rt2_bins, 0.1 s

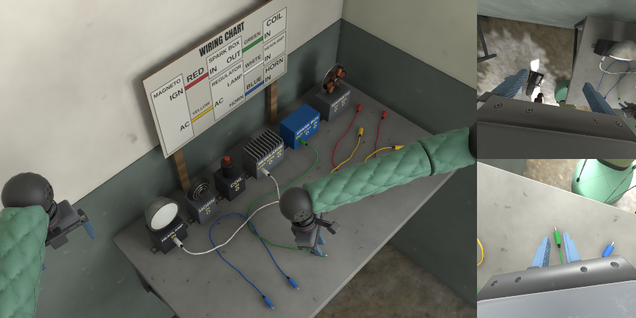R 581 -135 51, -28 -21 -94, -60 80 0, 26. L 821 421 352, 0 0 -100, 0 -100 0, 110. Base. Camera 165 376 1288, 52 -33 -79, -60 -80 -6

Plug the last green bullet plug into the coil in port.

0 128 128 122 128 128 128 194 128 128 128 128 128 128 0 128 128 128
